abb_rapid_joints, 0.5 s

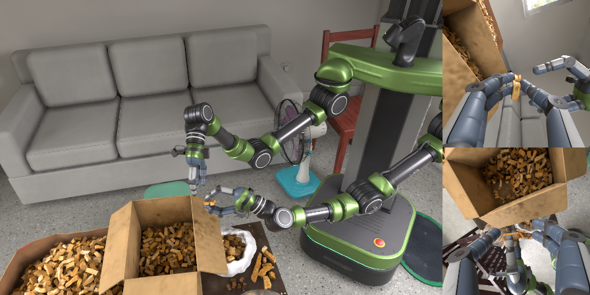R joints 27 62 83 43 -100 154, 713 -419 333, 24 16 -96, -87 -41 -28, 52, tips 0 -35 145, 12 34 146, -12 34 147. L joints -34 53 49 124 -42 49, 723 -367 297, 49 -87 -10, -24 -25 94, 5, tips 0 12 145, 12 -11 146, -12 -10 145. Torso joints 121. Camera 1285 126 1078, -63 -48 -60, -58 81 -5
T_ROB_R: MoveAbsJ [26.7,62.2,82.8,42.9,-99.7,154.5], vmax, fine, tool0;
T_ROB_R: g_MoveTo 51.8;
T_ROB_R: Set_thumb [0.0,-35.0,145.4];
T_ROB_R: Set_index [11.5,34.1,146.3];
T_ROB_R: Set_middle [-11.5,33.9,146.8];
T_ROB_L: MoveAbsJ [-34.4,53.1,49.4,124.3,-42.2,48.8], vmax, fine, tool0;
T_ROB_L: g_MoveTo 5.3;
T_ROB_L: Set_thumb [0.0,11.8,144.8];
T_ROB_L: Set_index [11.5,-11.1,145.7];
T_ROB_L: Set_middle [-11.5,-10.1,145.4];
Set_torso [121.3];

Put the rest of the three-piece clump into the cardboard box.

T_ROB_R: MoveAbsJ [23.8,56.1,89.7,44.5,-97.3,155.8], vmax, fine, tool0;
T_ROB_R: g_MoveTo 52.1;
T_ROB_R: Set_thumb [0.0,-35.3,145.4];
T_ROB_R: Set_index [11.5,34.3,146.3];
T_ROB_R: Set_middle [-11.5,34.0,146.8];
T_ROB_L: g_MoveTo 0.0;
T_ROB_L: Set_thumb [0.0,-10.1,133.8];
T_ROB_L: Set_index [11.5,8.0,136.6];
T_ROB_L: Set_middle [-11.5,8.4,135.8];
